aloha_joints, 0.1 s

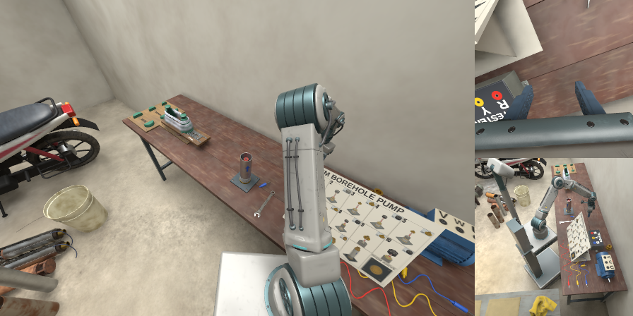R joints -13 43 -45 95 35 57 8, 576 -158 200, 0 1 -100, 79 62 0, 64. Torso joints 602. Base. Camera 3 155 794, 68 4 -73, 6 -100 0
[-0.232, 0.755, -0.780, 1.662, 0.617, 0.994, 0.143, 0.58, 0.602, 0.000, 0.000, 0.000]

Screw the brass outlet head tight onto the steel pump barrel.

[-0.085, 0.783, -0.722, 1.620, 0.599, 0.980, -0.064, 0.58, 0.602, 0.000, 0.000, 0.000]
